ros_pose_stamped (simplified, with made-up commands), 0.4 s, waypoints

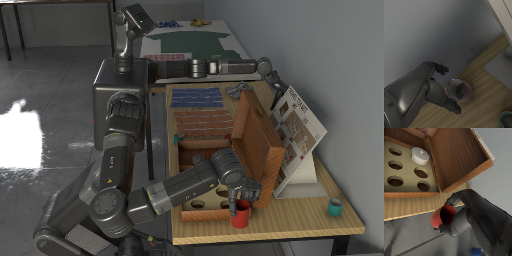R 364 -411 143, 0 0 -100, 64 77 0, 48, tips 15 14 124, 24 76 125, 7 78 125, -10 43 56, -22 42 51. L 703 337 107, 0 0 -100, -99 17 0, 96, tips 15 9 124, 24 -102 125, 6 -102 126, -10 -40 66, -21 -39 59. Base. Camera 169 -1334 870, 6 89 -45, 100 -7 -1
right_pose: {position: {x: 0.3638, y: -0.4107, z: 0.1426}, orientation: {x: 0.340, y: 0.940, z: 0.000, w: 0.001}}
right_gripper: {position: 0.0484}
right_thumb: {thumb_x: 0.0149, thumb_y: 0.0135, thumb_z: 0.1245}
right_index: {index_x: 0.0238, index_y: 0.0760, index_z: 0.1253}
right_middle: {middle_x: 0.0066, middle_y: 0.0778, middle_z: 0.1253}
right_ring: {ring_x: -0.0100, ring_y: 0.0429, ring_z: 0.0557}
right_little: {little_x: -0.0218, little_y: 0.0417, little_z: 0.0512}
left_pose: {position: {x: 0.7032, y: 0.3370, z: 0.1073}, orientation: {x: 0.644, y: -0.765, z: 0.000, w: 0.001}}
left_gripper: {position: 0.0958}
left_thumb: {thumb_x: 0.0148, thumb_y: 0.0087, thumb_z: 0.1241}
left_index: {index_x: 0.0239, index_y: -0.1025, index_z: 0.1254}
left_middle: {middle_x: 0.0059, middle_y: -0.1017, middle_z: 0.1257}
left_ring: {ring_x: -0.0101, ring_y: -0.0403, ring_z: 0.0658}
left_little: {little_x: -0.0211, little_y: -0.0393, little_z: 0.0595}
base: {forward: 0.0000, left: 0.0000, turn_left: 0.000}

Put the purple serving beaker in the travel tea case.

right_pose: {position: {x: 0.3639, y: -0.4107, z: 0.1426}, orientation: {x: 0.340, y: 0.940, z: 0.000, w: 0.001}}
right_gripper: {position: 0.0336}
right_thumb: {thumb_x: 0.0159, thumb_y: 0.0313, thumb_z: 0.1217}
right_index: {index_x: 0.0228, index_y: 0.0682, index_z: 0.1239}
right_middle: {middle_x: 0.0067, middle_y: 0.0678, middle_z: 0.1232}
right_ring: {ring_x: -0.0102, ring_y: 0.0424, ring_z: 0.0560}
right_little: {little_x: -0.0213, little_y: 0.0412, little_z: 0.0516}
left_pose: {position: {x: 0.7033, y: 0.3376, z: 0.0918}, orientation: {x: 0.644, y: -0.765, z: 0.000, w: 0.001}}
left_gripper: {position: 0.0925}
left_thumb: {thumb_x: 0.0148, thumb_y: 0.0042, thumb_z: 0.1256}
left_index: {index_x: 0.0239, index_y: -0.1010, index_z: 0.1259}
left_middle: {middle_x: 0.0058, middle_y: -0.1008, middle_z: 0.1257}
left_little: {little_x: -0.0213, little_y: -0.0395, little_z: 0.0588}
